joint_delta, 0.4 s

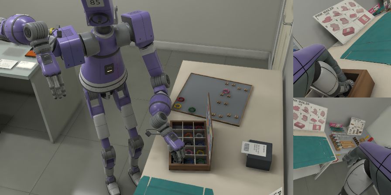R joints 17 126 28 101 116 -71 27, 431 -321 572, 0 0 -100, 100 0 0, 96, tips 15 -12 123, 21 106 124, 4 106 125, -13 107 122. L joints 37 13 -34 83 -27 -52 64, 587 123 38, 38 3 -92, -89 -25 -37, 0, tips 15 -37 124, 17 -55 125, 6 -44 69, -10 -41 61. Torso joints 490. Base. Camera 1574 -434 1397, -71 30 -64, 43 90 -6

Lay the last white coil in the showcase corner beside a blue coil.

L499499500498499502501504t500503500i499494500m500499504r500501505
